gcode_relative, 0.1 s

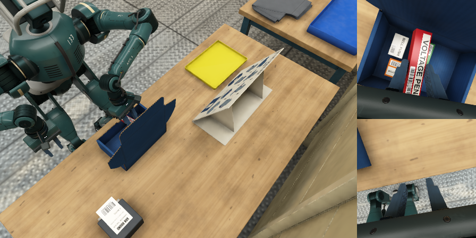R 373 -272 921, 15 0 -99, 0 -100 0, 35. L 502 14 908, 38 3 -93, 14 -99 2, 31. Base. Camera 997 -320 1873, -32 41 -85, 76 65 3

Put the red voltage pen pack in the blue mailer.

T2 G91 G1 X2.9 Y-23.4 Z-0.1 A0.2 B0.3 C-2.2 S25.0
